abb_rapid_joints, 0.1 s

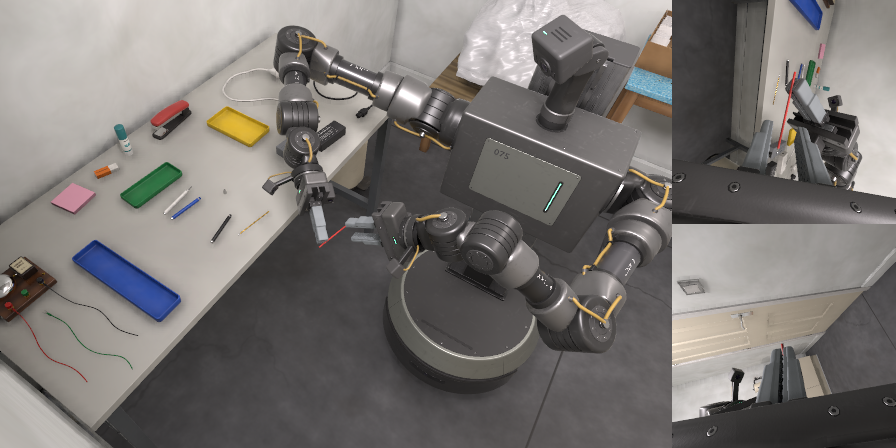R joints -35 104 37 127 -11 4 2, 529 -285 180, 65 70 -30, -11 -30 -95, 1. L joints 86 -5 -53 87 -66 -9 -7, 486 -232 196, 6 -87 -50, -7 -50 86, 26. Torso joints 502. Camera 1033 42 969, -54 -32 -78, -55 84 4
T_ROB_R: MoveAbsJ [-35.3,104.2,37.1,126.9,-10.6,4.2,2.1], vmax, fine, tool0;
T_ROB_R: g_MoveTo 1.4;
T_ROB_L: MoveAbsJ [86.3,-4.8,-53.4,87.4,-66.2,-8.6,-7.2], vmax, fine, tool0;
T_ROB_L: g_MoveTo 26.0;
Set_torso [502.3];

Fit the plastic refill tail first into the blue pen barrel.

T_ROB_R: MoveAbsJ [-35.3,104.2,37.1,126.9,-10.6,4.3,2.0], vmax, fine, tool0;
T_ROB_R: g_MoveTo 0.0;
T_ROB_L: MoveAbsJ [86.1,-5.8,-54.0,86.2,-65.5,-9.0,-8.0], vmax, fine, tool0;
T_ROB_L: g_MoveTo 17.0;
